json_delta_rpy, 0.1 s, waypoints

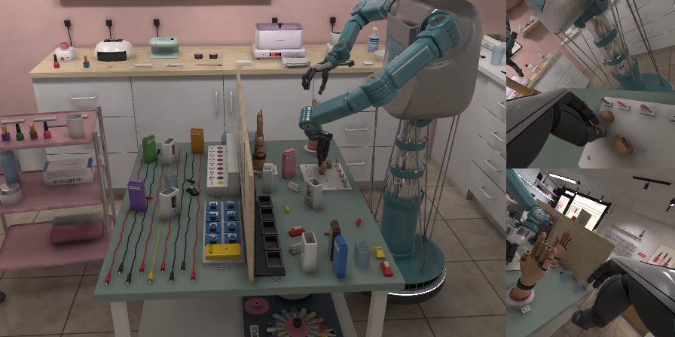R 385 -196 207, 28 36 -89, 84 36 41, 58, tips 15 10 124, 21 83 125, 4 83 125. L 403 161 47, 0 0 -100, 55 84 0, 5, tips 16 -36 125, 21 -57 126, 3 -55 126. Base. Camera 765 1960 921, -5 -89 -45, -100 5 0

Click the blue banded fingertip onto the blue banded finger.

{"right": {"position": {"x": 0.3, "y": 0.1, "z": 0.8}, "rotation": {"roll": 0.0, "pitch": 0.1, "yaw": -0.1}, "thumb": {"thumb_x": 0.0, "thumb_y": 0.1, "thumb_z": 0.0}, "index": {"index_x": 0.0, "index_y": -0.2, "index_z": 0.0}, "middle": {"middle_x": 0.0, "middle_y": -0.7, "middle_z": 0.0}}, "left": {"position": {"x": -4.5, "y": -8.8, "z": 29.0}, "rotation": {"roll": 0.0, "pitch": 0.0, "yaw": 6.5}, "grip": 0.00, "thumb": {"thumb_x": -1.0, "thumb_y": -7.1, "thumb_z": -2.1}, "index": {"index_x": -0.5, "index_y": 4.3, "index_z": -1.4}, "middle": {"middle_x": 0.3, "middle_y": 3.1, "middle_z": -1.3}}, "base": {"forward": 0.0, "left": -0.1, "turn_left": 0.0}}
